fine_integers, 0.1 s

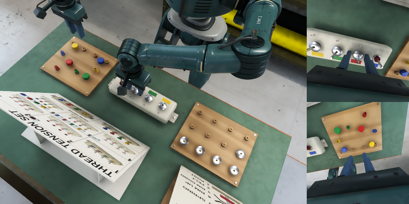R 404 -292 149, 0 0 -100, 1 -100 0, 30. L 451 -11 58, -1 0 -100, 1 -100 0, 40. Base. Camera 734 225 706, -38 -21 -90, -53 85 3
40414,-29223,14891,31394,138,-2,2973,45071,-1076,5845,-31407,-107,181,3997,0,0,0

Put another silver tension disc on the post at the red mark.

40404,-29208,14916,31394,138,-1,2973,45093,-1073,5890,-31410,-109,189,4240,-18,-12,1
